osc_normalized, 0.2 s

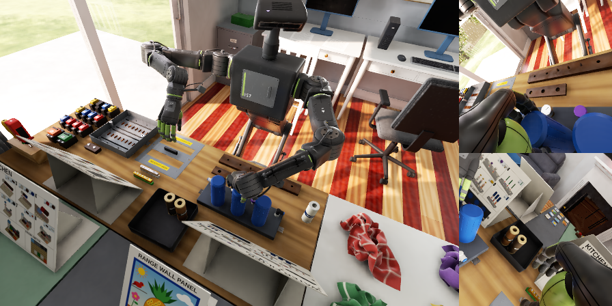R 430 -211 267, 0 -1 -100, 97 26 0, 52, tips 15 13 124, 21 80 126, 4 81 125, -12 81 122, -28 83 109. L 489 117 162, 1 -2 -100, 82 57 0, 54, tips 15 -14 124, 21 -82 125, 4 -83 126, -13 -75 122, -27 -77 109. Base. Camera 964 271 891, -63 -28 -72, -46 89 5

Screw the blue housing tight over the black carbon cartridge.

[0.000, -0.002, 0.000, 0.000, 0.000, 0.000, -0.08, 0.000, 0.000, 0.000, 0.000, 0.000, 0.000, 0.000, 0.000, 0.000, 0.000, 0.000, 0.000, 0.000, 0.000, 0.000, 0.006, 0.002, -0.001, 0.008, -0.003, -0.704, 0.20, 0.000, 0.000, 0.000, 0.000, 0.000, 0.000, 0.000, 0.000, 0.000, 0.000, 0.000, 0.000, 0.000, 0.000, 0.000, 0.000, 0.000, 0.000]
